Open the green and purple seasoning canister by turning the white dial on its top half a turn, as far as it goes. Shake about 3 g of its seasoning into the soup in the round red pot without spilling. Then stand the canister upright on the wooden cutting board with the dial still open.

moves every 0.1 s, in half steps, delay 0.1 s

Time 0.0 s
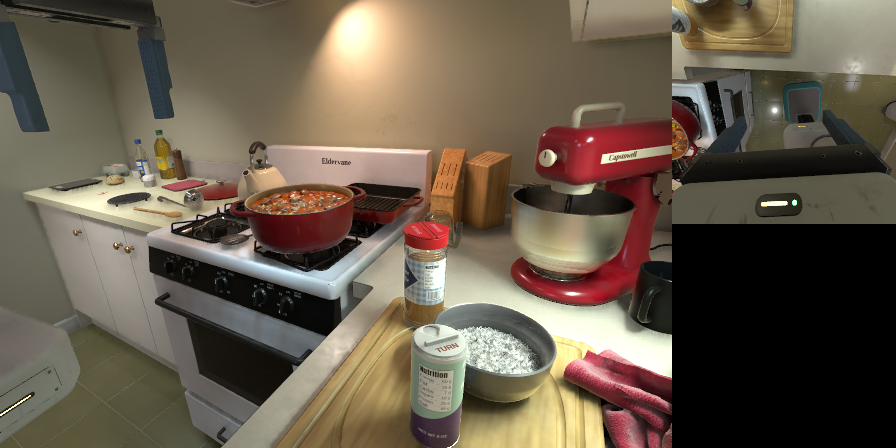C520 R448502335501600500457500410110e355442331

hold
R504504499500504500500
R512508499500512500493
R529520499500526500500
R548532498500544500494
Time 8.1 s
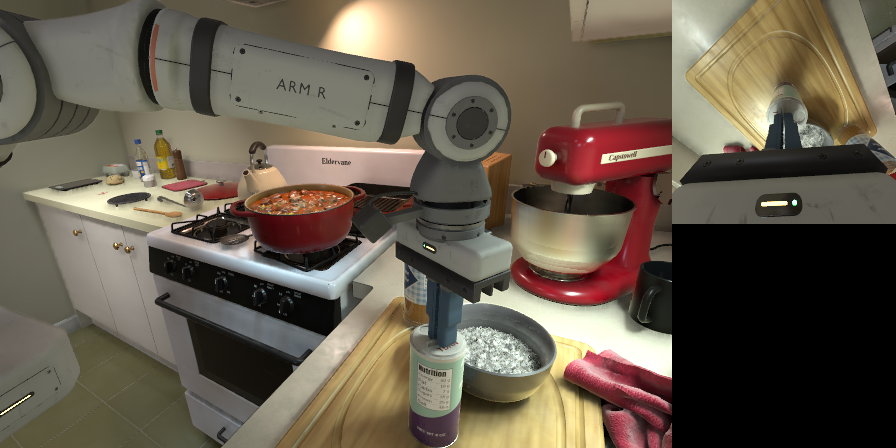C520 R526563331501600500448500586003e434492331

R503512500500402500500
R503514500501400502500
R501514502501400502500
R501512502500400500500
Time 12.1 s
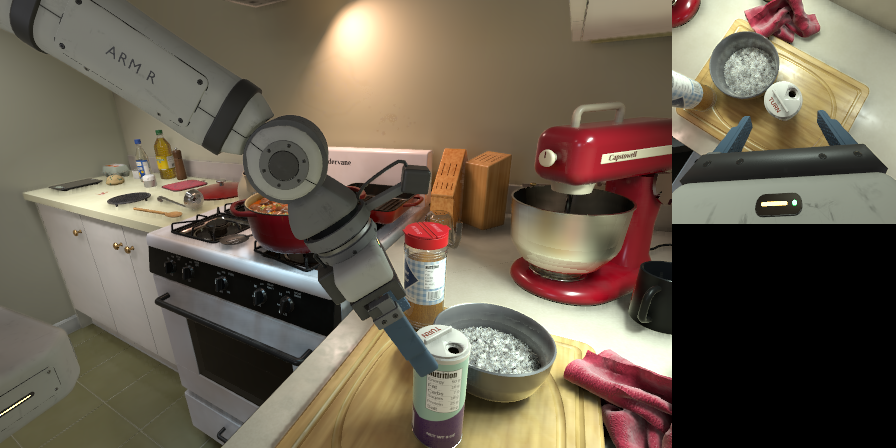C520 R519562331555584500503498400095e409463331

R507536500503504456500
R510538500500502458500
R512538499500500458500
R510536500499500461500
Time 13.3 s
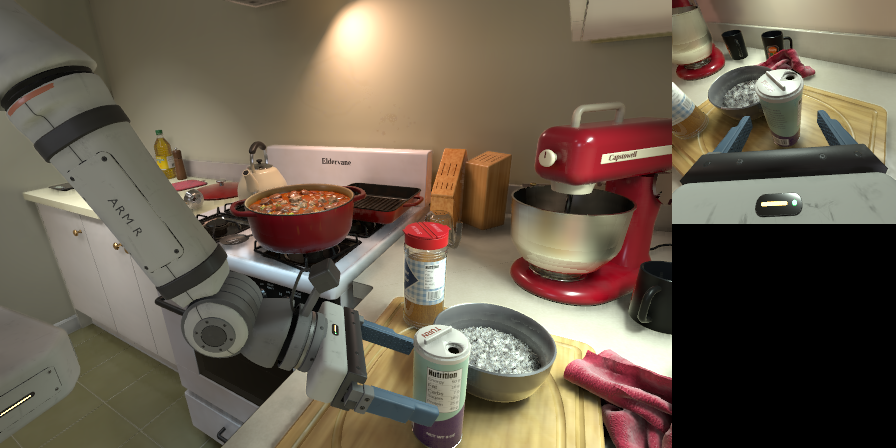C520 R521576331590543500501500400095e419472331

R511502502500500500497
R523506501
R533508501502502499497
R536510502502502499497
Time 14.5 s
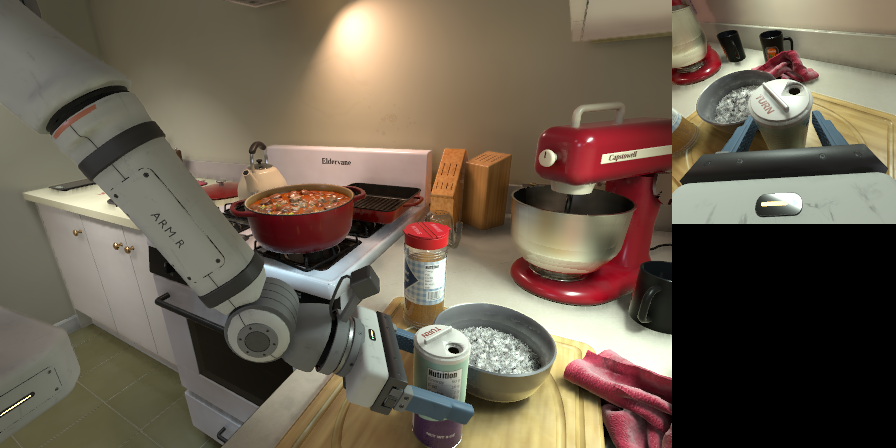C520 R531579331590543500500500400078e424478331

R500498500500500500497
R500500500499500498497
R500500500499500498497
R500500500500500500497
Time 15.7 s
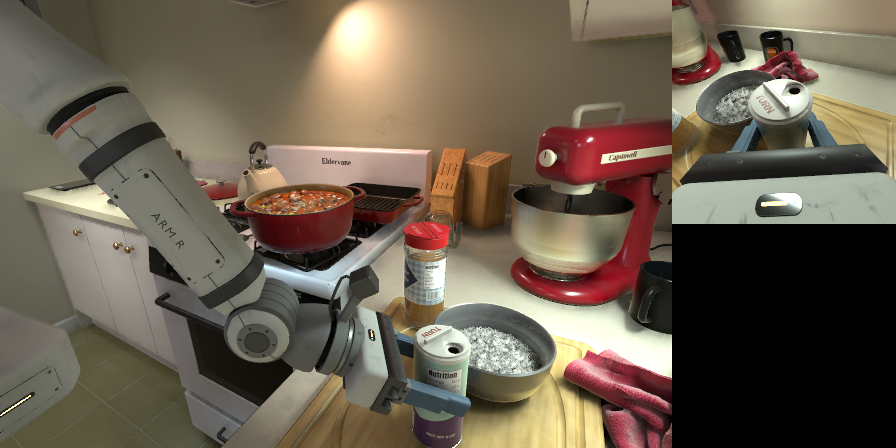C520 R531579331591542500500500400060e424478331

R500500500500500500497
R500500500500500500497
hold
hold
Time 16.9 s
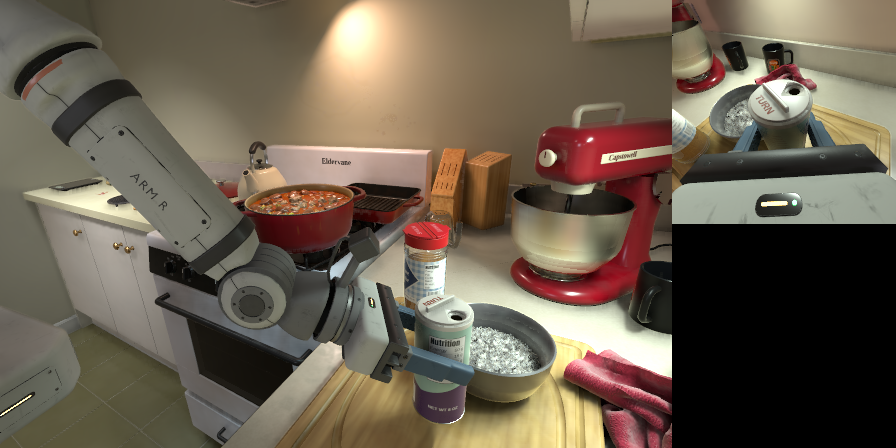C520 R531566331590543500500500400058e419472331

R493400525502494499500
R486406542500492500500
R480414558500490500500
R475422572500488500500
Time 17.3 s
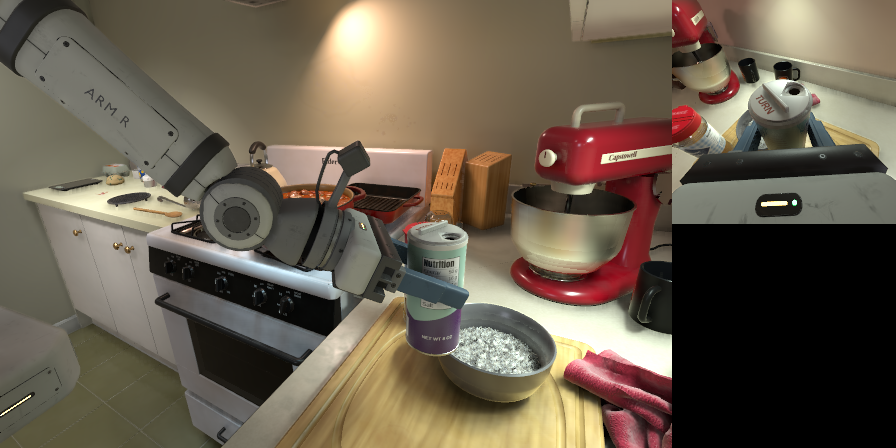C520 R529546337590542504504500400058e407462332

R472440581500486500500
R470456590500484497500
R469474598500484497500
R465488603500484497500
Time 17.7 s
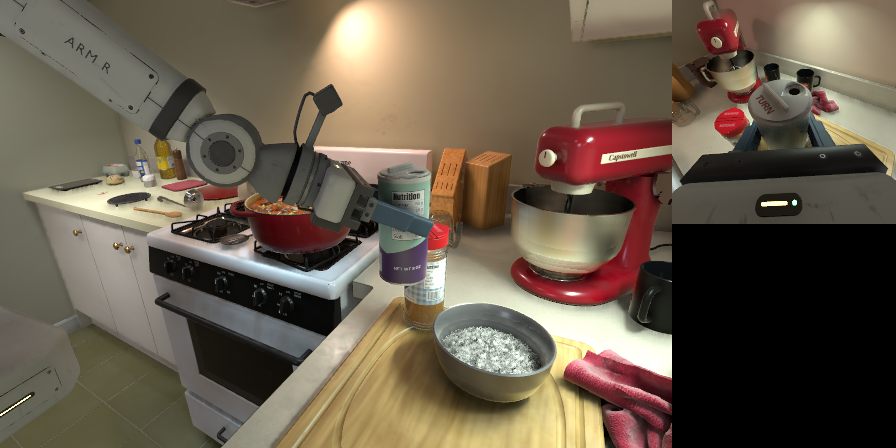C520 R523534355590542513514500401058e397455337

R462496605502484499500
R463498607503484498500
R463498607502486496500
R463498607500486497500
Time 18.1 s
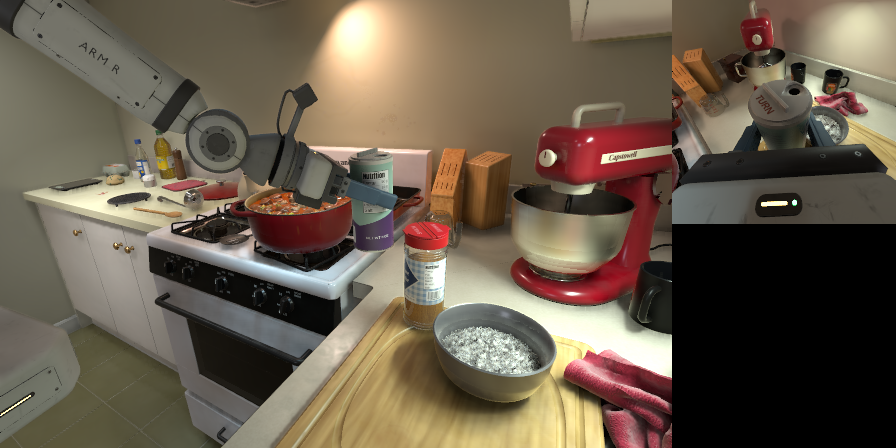C520 R516534377588540523525501403058e393454343

R462498605500484497500
R462498605502484499500
R462498605502484499500
R463496607500484497500
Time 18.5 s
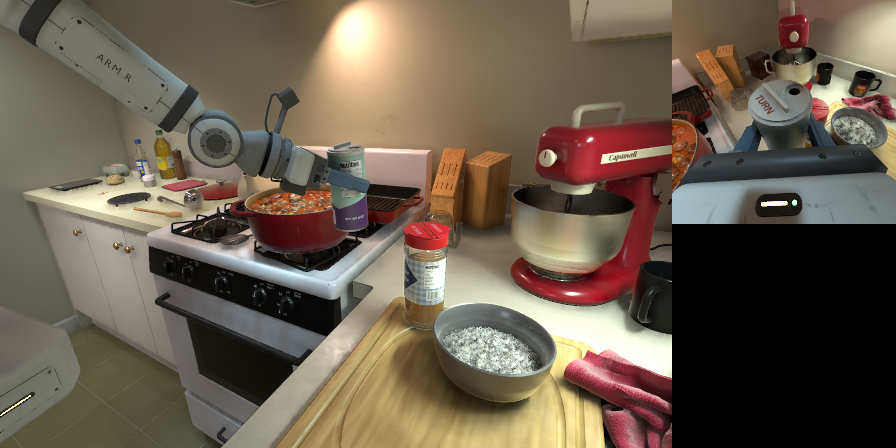C520 R508533399586539533535502406058e391454349

R462498605502484496500
R462498605502484496500
R462498605502484499500
R462498605502484499500
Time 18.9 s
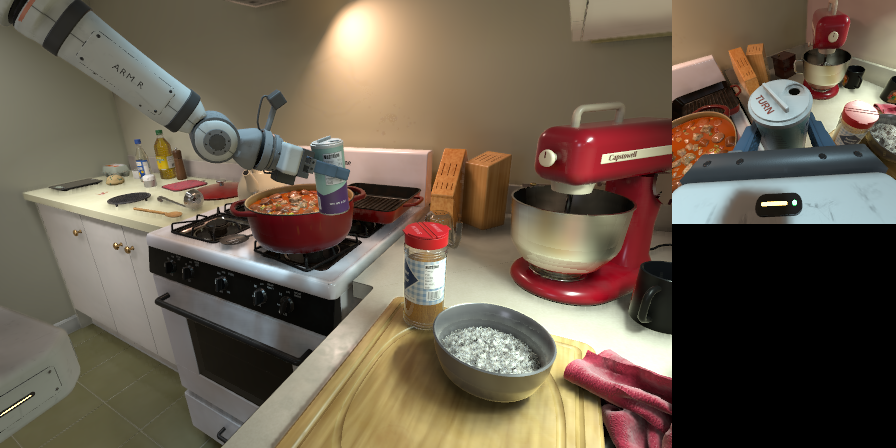C520 R501533422583537543545501411058e390455357

R462498605500484497500
R462498605500484497500
R462498605502484499500
R462498605502484499500
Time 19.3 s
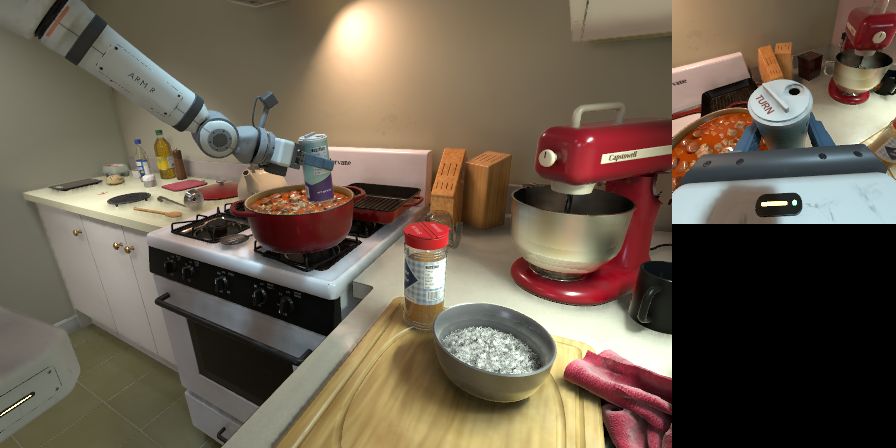C520 R493533444578535552555501416058e389457365

R461498604502484496500
R462496605502486496500
R462498605500486497500
R460496607502484499500
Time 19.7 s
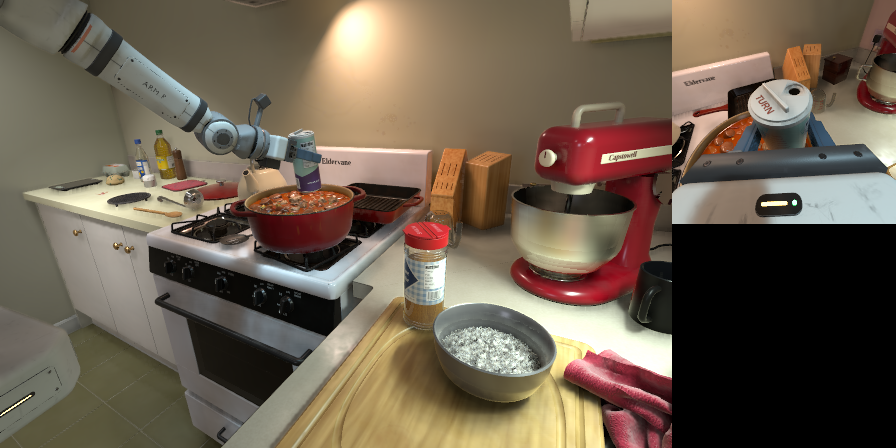C520 R485533466573533560563501423058e389461374

R459498605502484499500
R461498604502484496500
R463498597502486496500
R468498586502486499500
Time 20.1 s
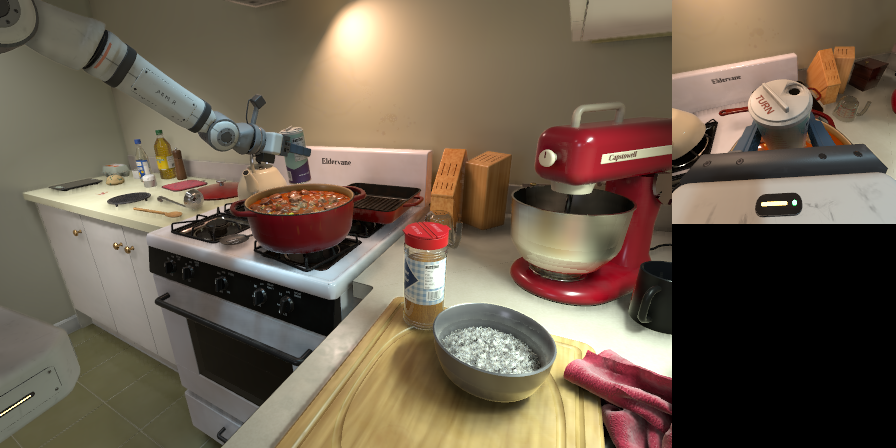C520 R477533488566531568572500430058e388467383

R477496561502490499500
R485496538502494499500
R493498515
hold
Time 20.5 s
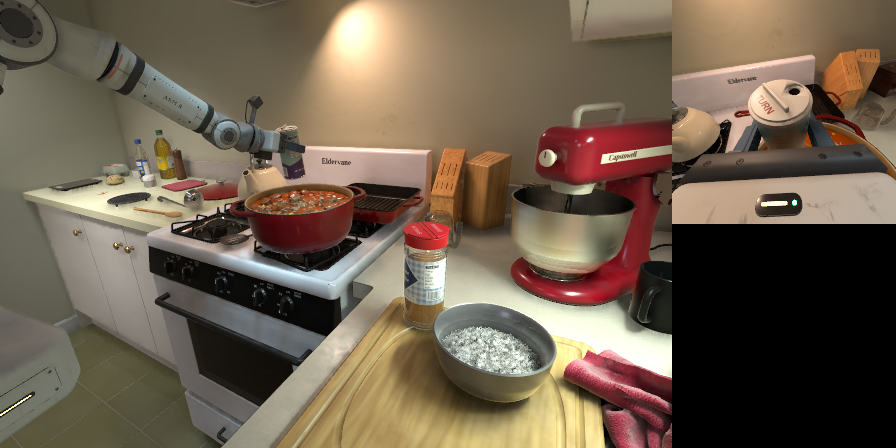C520 R473532500562531572576501435058e388472390

hold
hold
R500498500
R500498500501500502500
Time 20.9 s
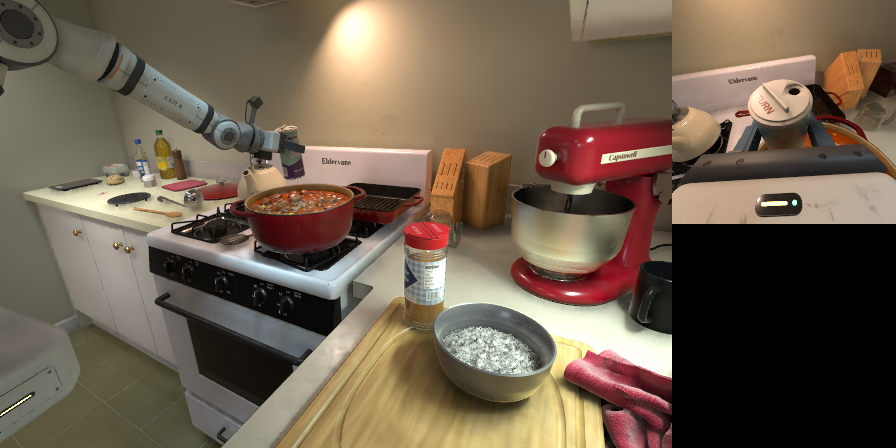C520 R473532500562531572576500435058e388472390

R500500500512506514500
R501502502526512530500
R501504502548522554500
R500504500563530571500
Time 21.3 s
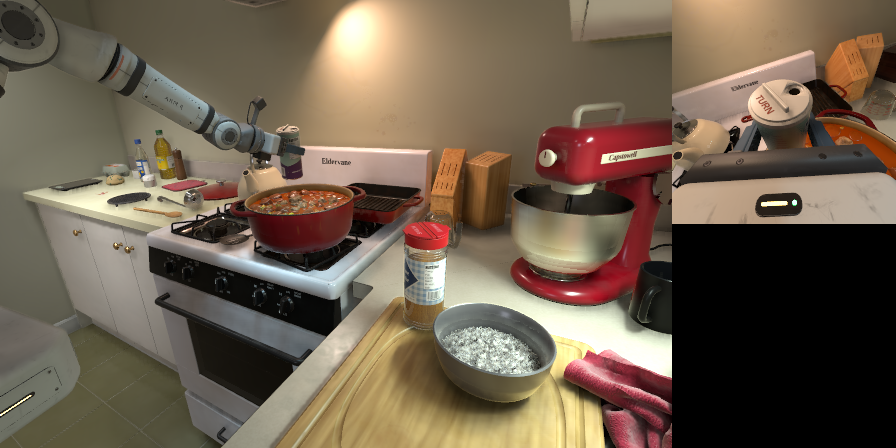C520 R473533500562530573570520432058e389472390

R499504498571532580500
R498506501572532581500
R500510500573534583500
R502510499573534583500
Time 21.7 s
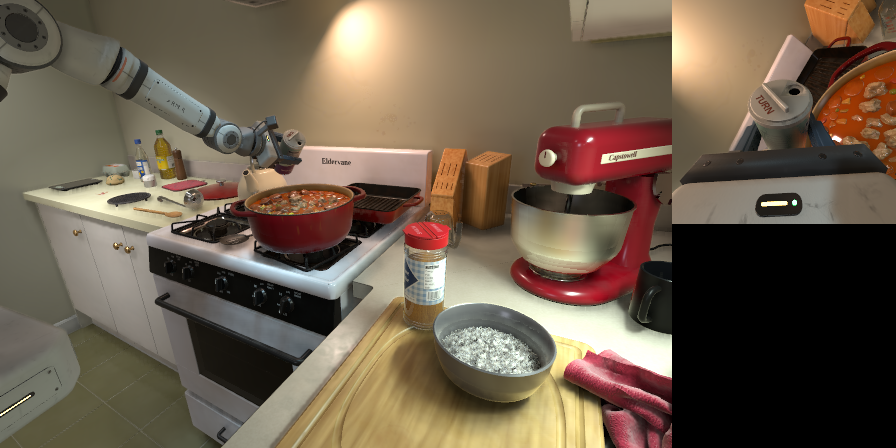C520 R473534501561528574525581448058e389473391

R499514498573534583500
R500516497571532580500
R501520494557526563500
R503518493541518544500
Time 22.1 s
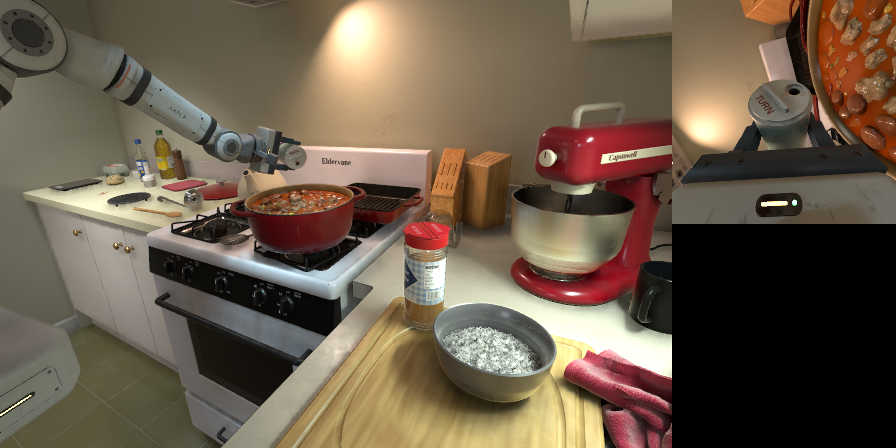C520 R473538500562526574465594496058e390474392

R500502503522510524500
R496486512
R498492504501500502497
R502508489
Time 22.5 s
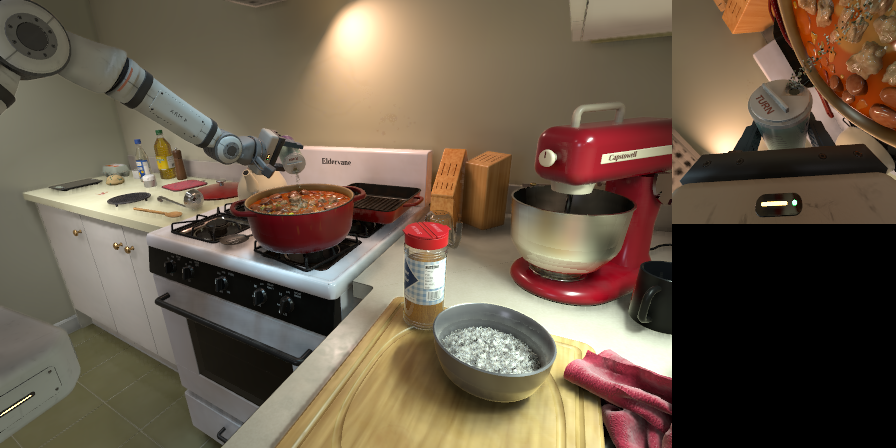C520 R473538501563526573452587511058e390475393

R501502494
R497486510498500497500
R495484511487494485500
R499494498472486468500
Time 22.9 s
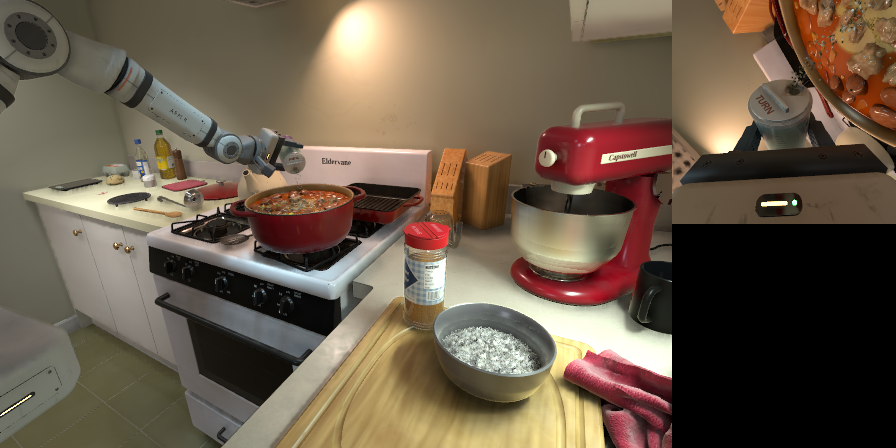C520 R473538501563526573453588509058e390475392

R501492492453478448500
R501484494437472429500
R498482501431468419500
R500484500428466419500
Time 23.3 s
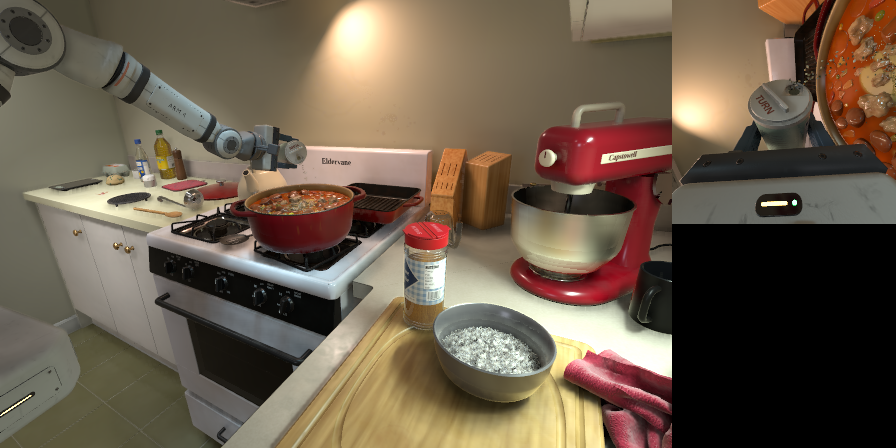C520 R473536500562527574494595470058e390474391

R502488499428466419500
R499488498428466419500
R499492498427466417500
R500492500431468419500
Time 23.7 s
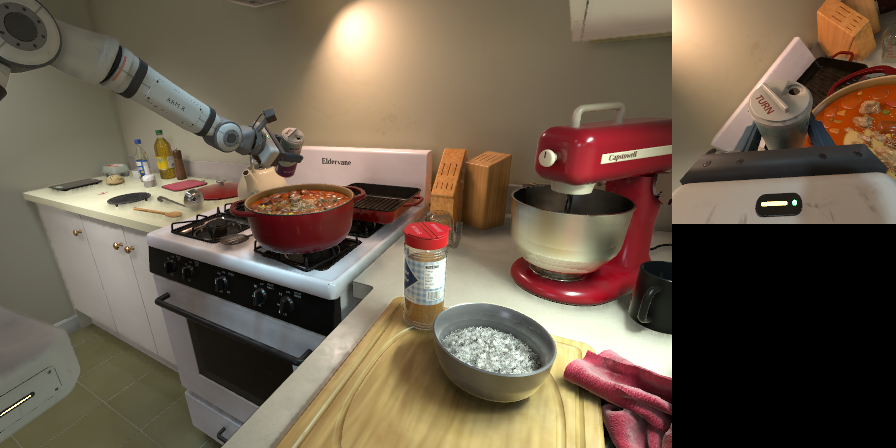C520 R473533500561530573552554434058e389473390

R500496500445474436500
R500498500462482456500
R499498498478490476500
hold
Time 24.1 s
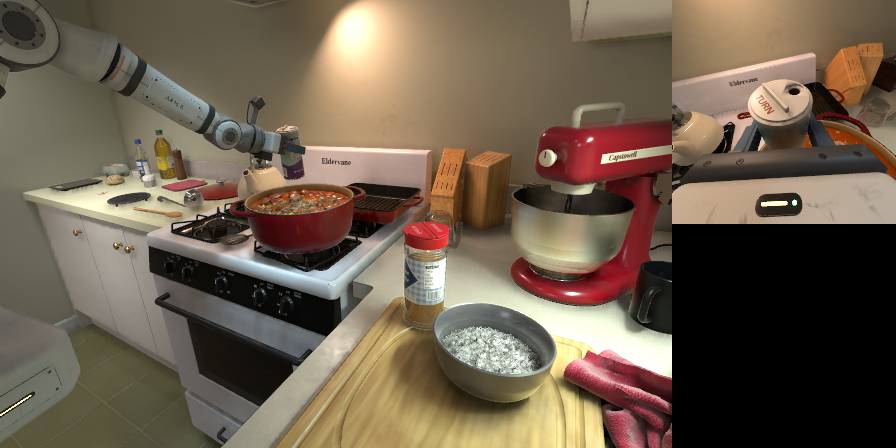C520 R473533500562531572575503434058e389472390

hold
R500500500
hold
hold
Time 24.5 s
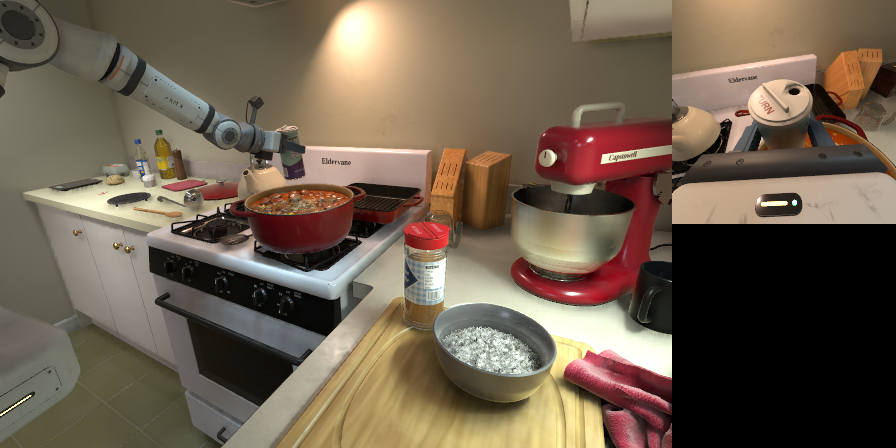C520 R473533500562531572576500435058e389472390

R504498488500502500500
R509498471500504500500
R520498442500508500500
R531498416498512501500
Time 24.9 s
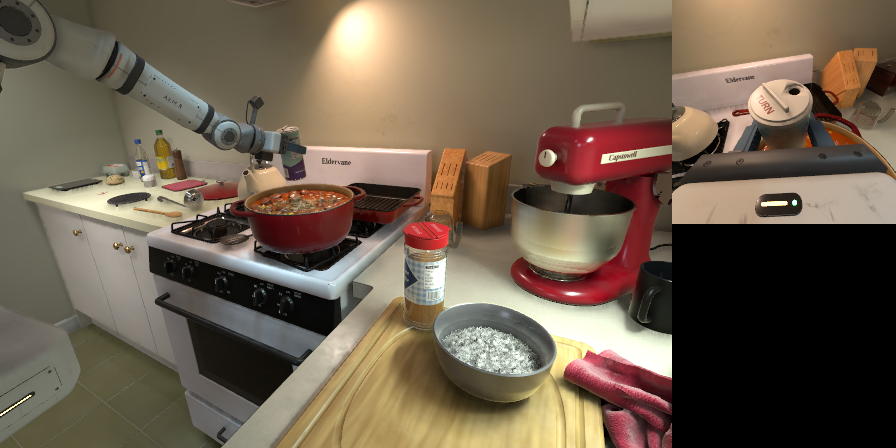C520 R474533497563531571575500433058e389471389

R536498399498514501500
R538498392500516503500
R539500389500516503500
R539500389500516503500
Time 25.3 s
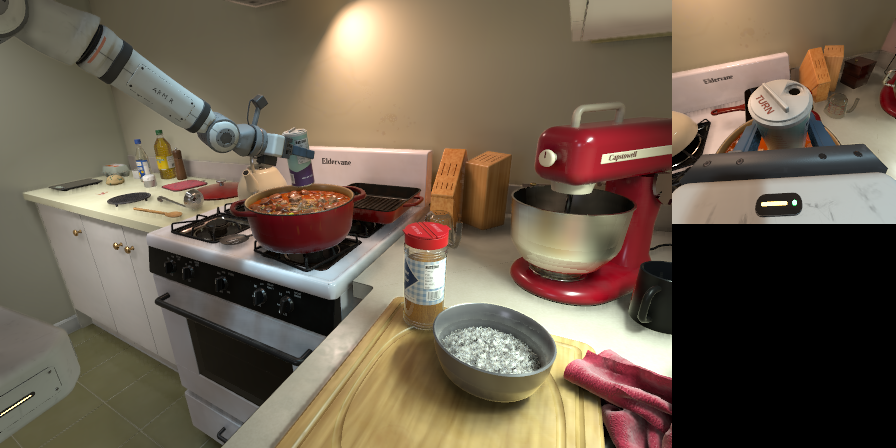C520 R482533475570533564567501426058e389465380

R539500389498516501500
R540500391498516501500
R540500391498518504500
R539500389498518504500
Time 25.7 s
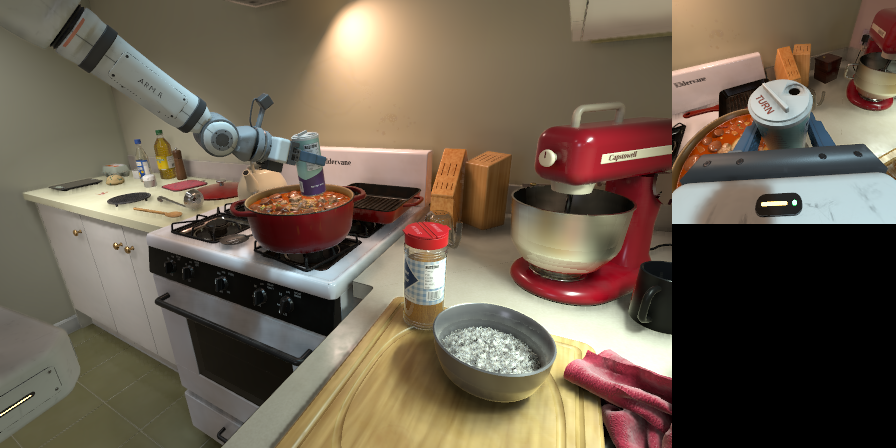C520 R490533452576534555559501419058e389460370

R539498389498516501500
R539500389498516501500
R539500389500516503500
R537500390500516503500
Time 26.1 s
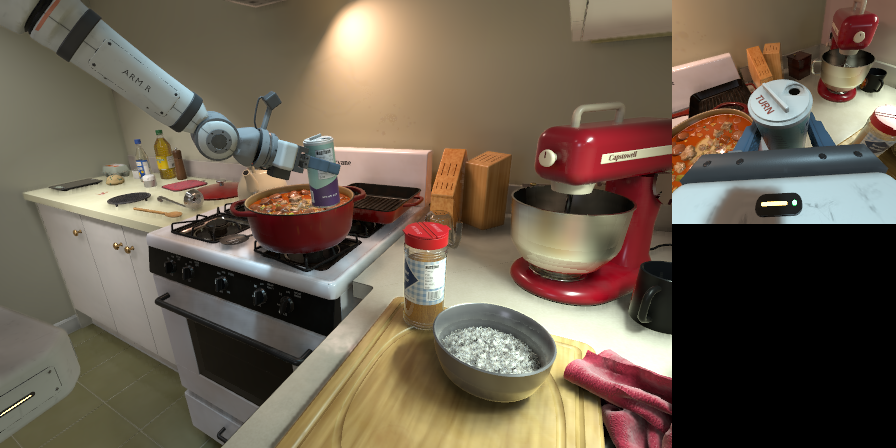C520 R498533429581536546549501413058e389456361

R539500389498516501500
R539500389498516501500
R537500390498516504500
R537498390500518503500
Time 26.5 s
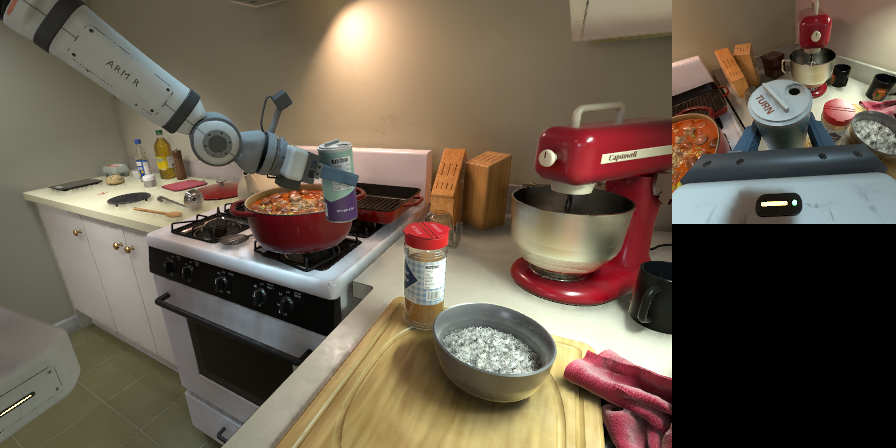C520 R506534406585538536539501408058e390454353

R537498390498518501500
R539500389498516501500
R539500389500516503500
R536500389500516503500
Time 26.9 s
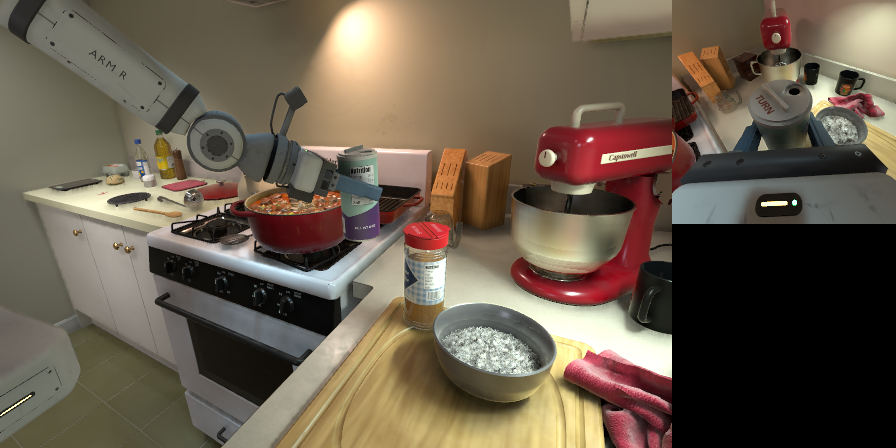C520 R514534383588540526528501404058e392453346

R537500390498516501500
R537500390498516501500
R536506391500516503500
R534516395500516503500
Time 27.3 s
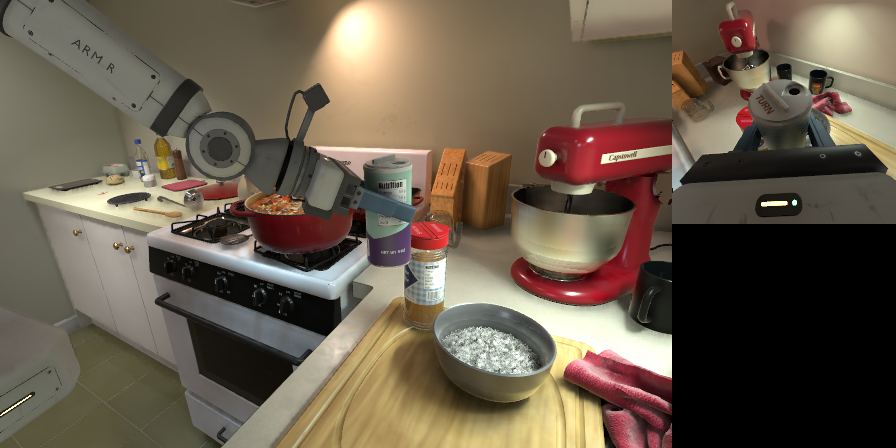C520 R522534360590541515517501401058e395454340

R531536405498516501500
R529556413498516501500
R524572424500514500500
R521582433499512498500
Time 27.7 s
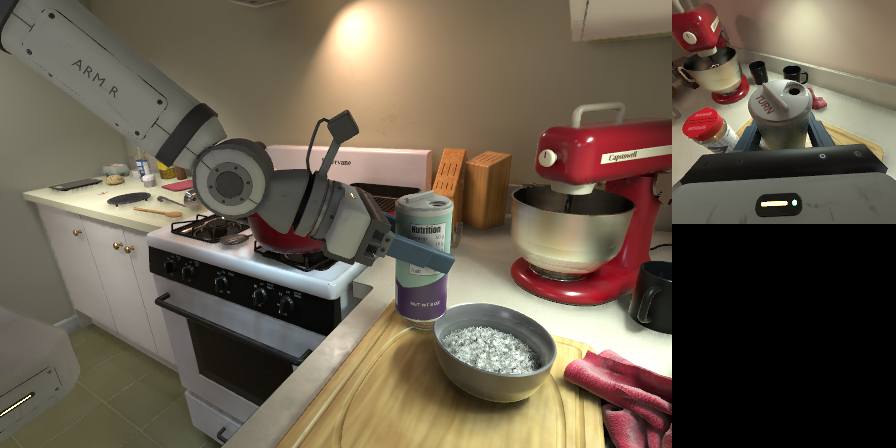C520 R529543340590543505506500400058e402458334

R514594454500510500500
R507598475500506500500
R501596492
R498586497
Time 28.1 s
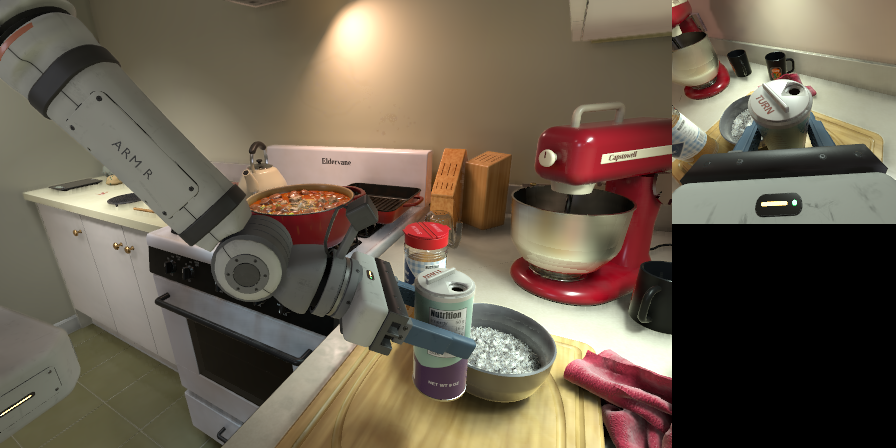C520 R531563332591542500500500400058e414468331

R497566500
R498544501
R498524501
R498512501
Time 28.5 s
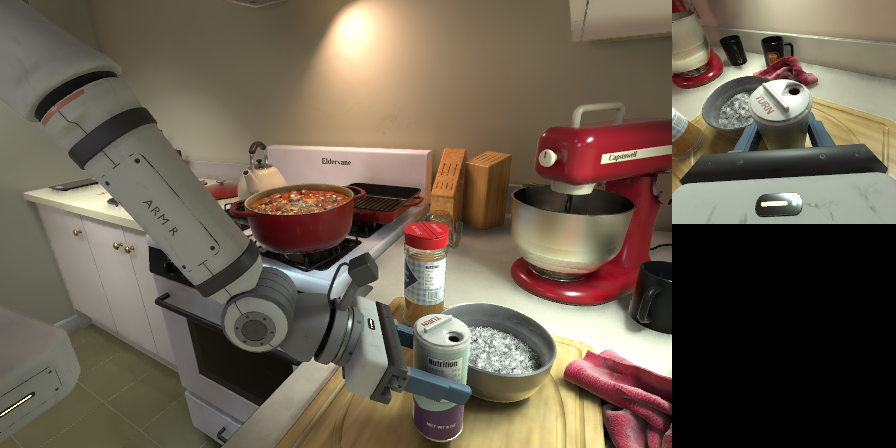C520 R531576331591542500500500400058e422476331

R499506498
hold
R500498500
hold
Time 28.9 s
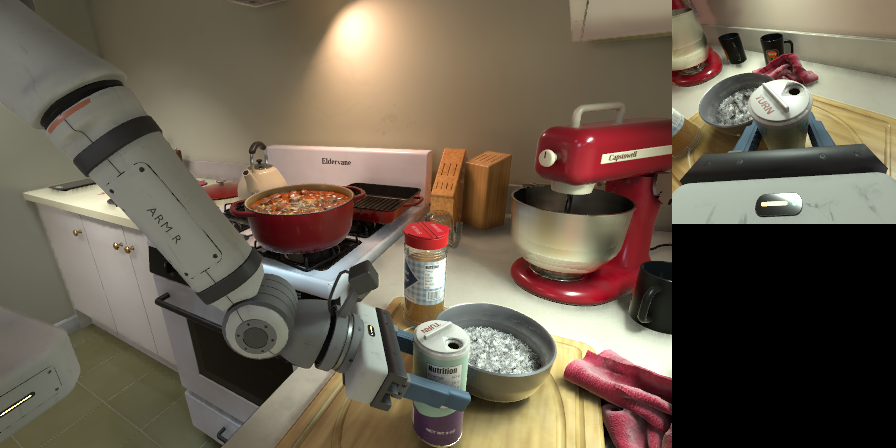C520 R531577331591542500500500400058e424477331

hold
hold
hold
R497502500
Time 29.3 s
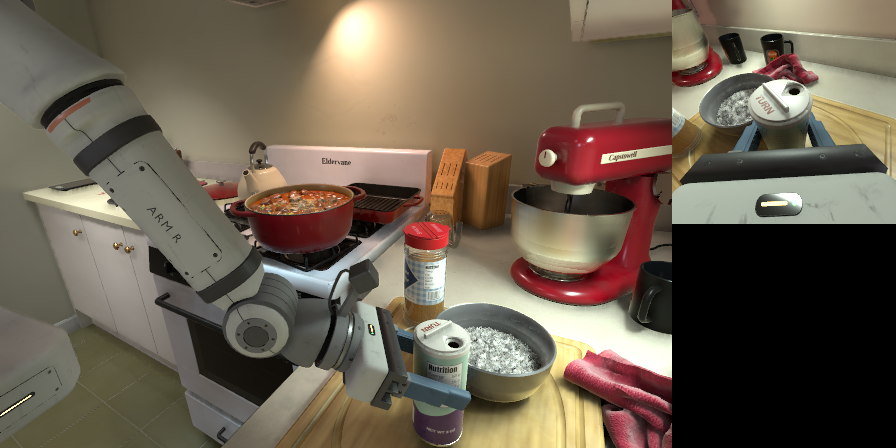C520 R531577331591542500500500400058e423477331

R498504501
R500506500
R500506500
R499508498
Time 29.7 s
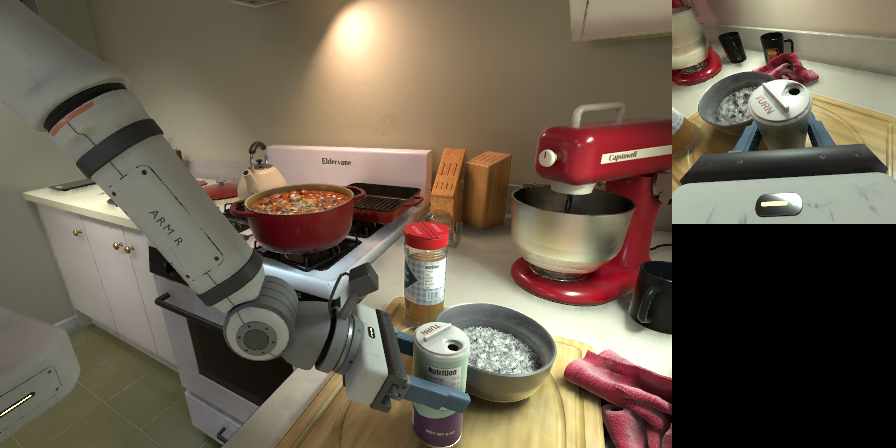C520 R531578331591542500500500400058e424478331

R500508500
R500498500
hold
hold
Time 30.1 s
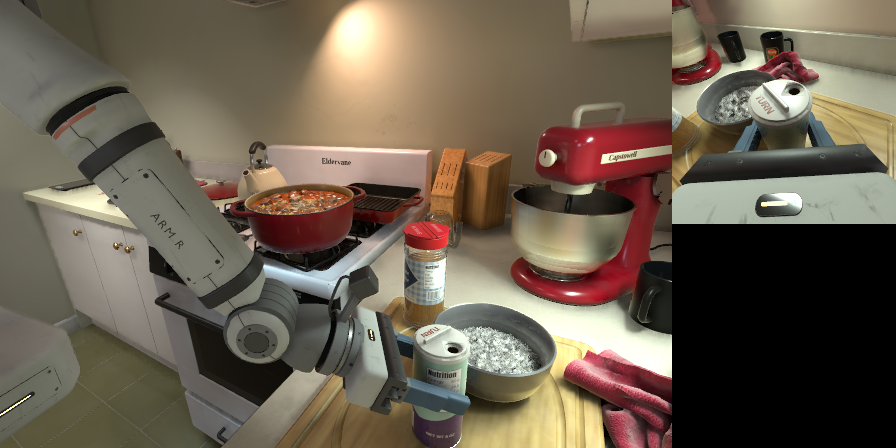C520 R531579331591542500500500400058e424478331

hold
hold
hold
R498500501500500500526
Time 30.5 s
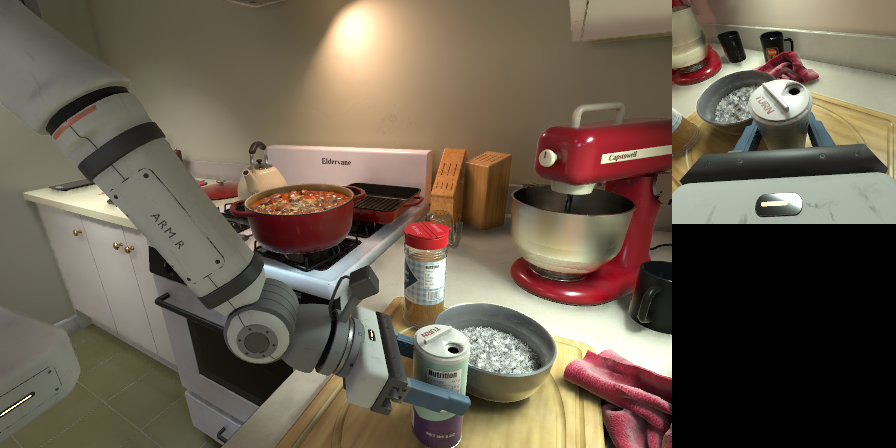C520 R531579331591542500500500400058e424478331

hold
hold
hold
hold
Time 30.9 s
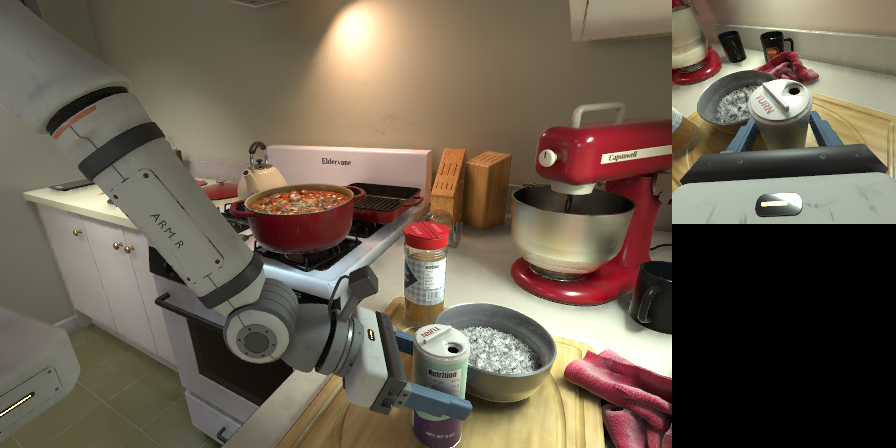C520 R531579331591542500500500400076e424478331

hold
R500498500
R497496500
R492492499
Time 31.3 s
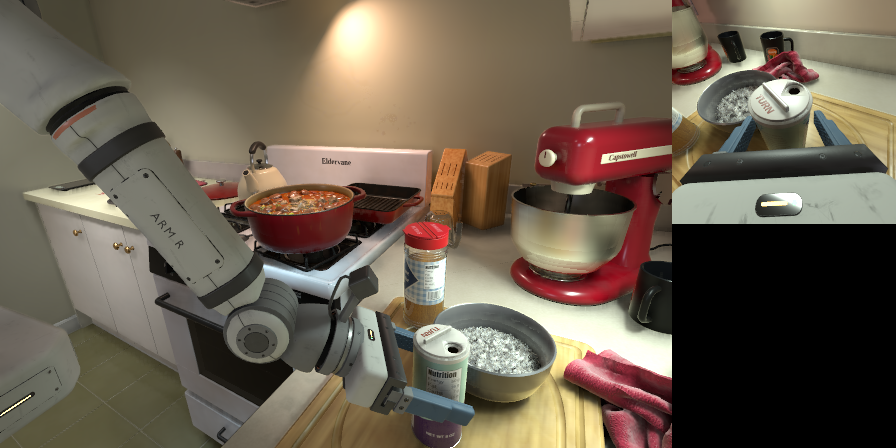C520 R531579331591542500500500400084e424478331

R482482498
R471472501
R466458500
R464448501500500503506
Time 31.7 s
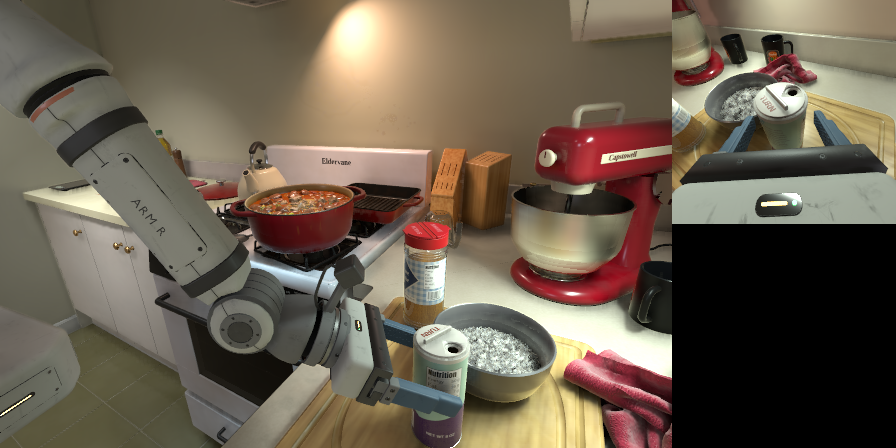C520 R527574331591542500500500400084e421474331

R466440500499502506500
R470432499500502507509
R476432500500500507500
R480438499500500507500
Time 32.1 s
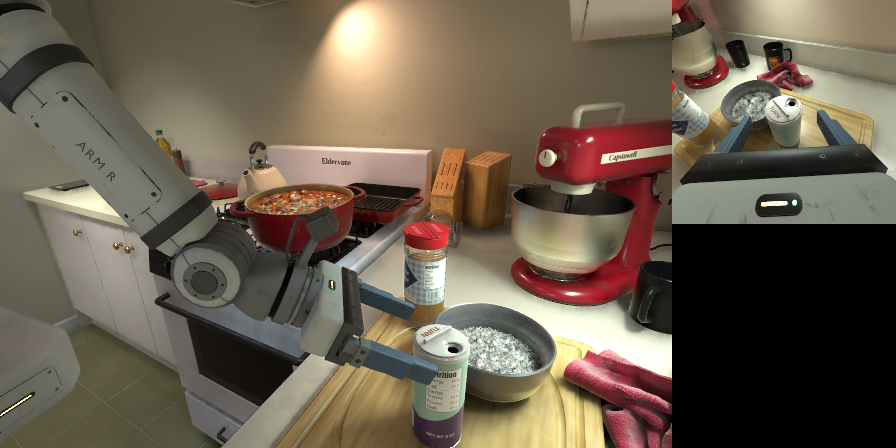C520 R520561331589546499499500400093e410464331

R486454500
R493472500500500503500
R497488500
R500496500
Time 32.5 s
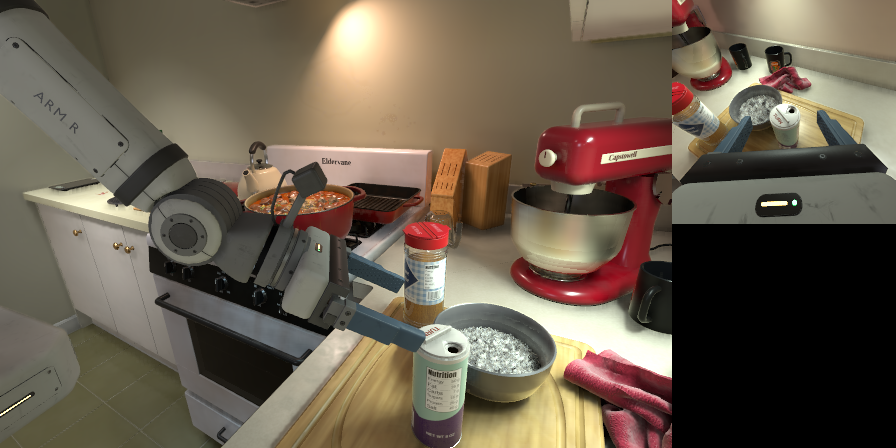C520 R517553331588548499499500400093e402458331

hold
hold
hold
hold
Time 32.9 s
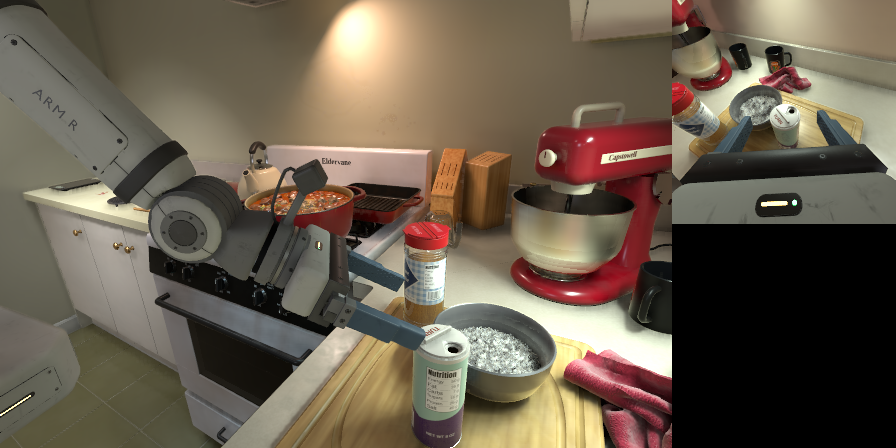C520 R517553331588548499499500400093e401458331

hold
hold
hold
hold
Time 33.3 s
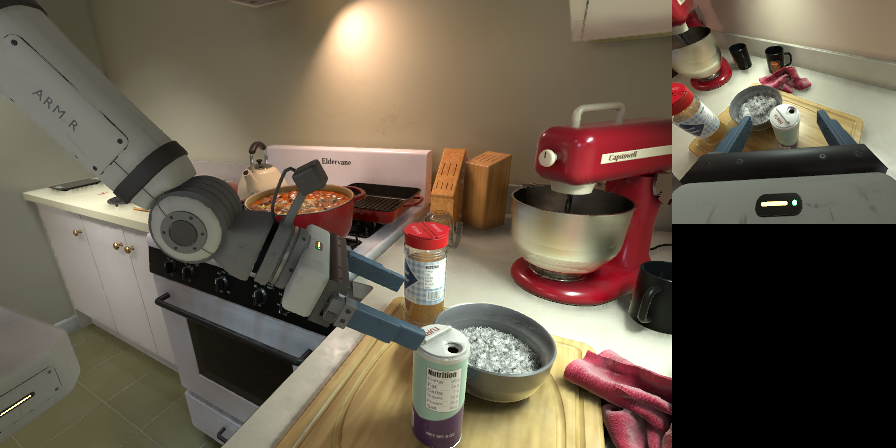C520 R517553331588548499499500400093e401458331

hold
hold
hold
hold
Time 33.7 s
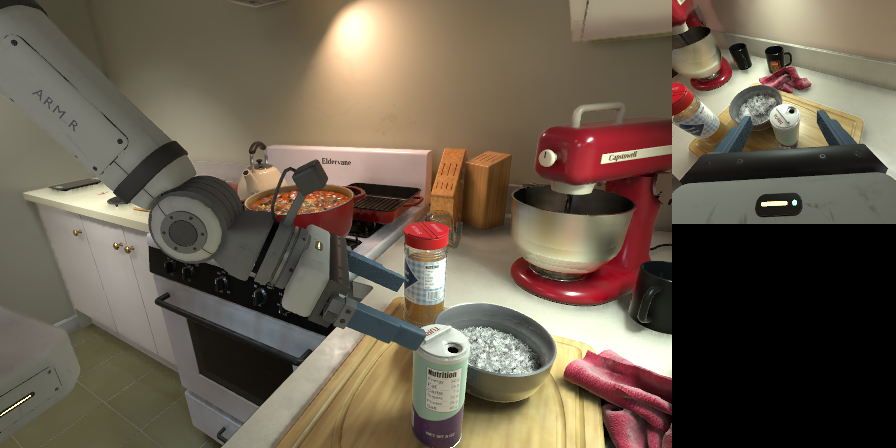C520 R517553331588548499499500400093e401458331

hold
hold
hold
hold
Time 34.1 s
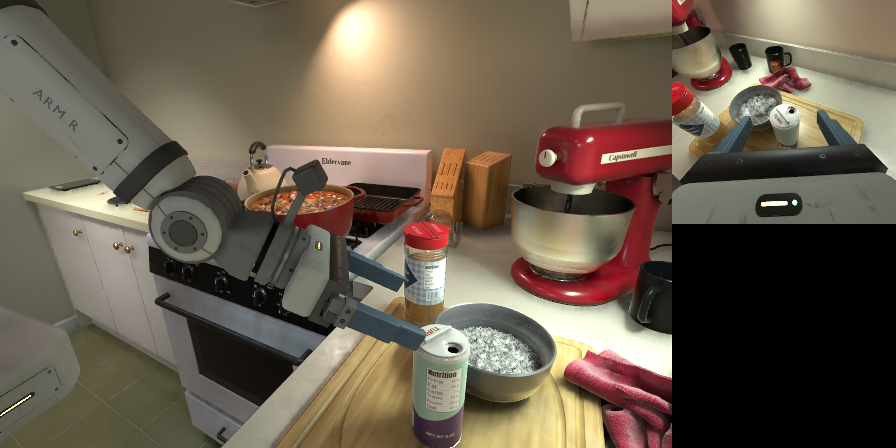C520 R517553331588548499499500400093e401458331

done
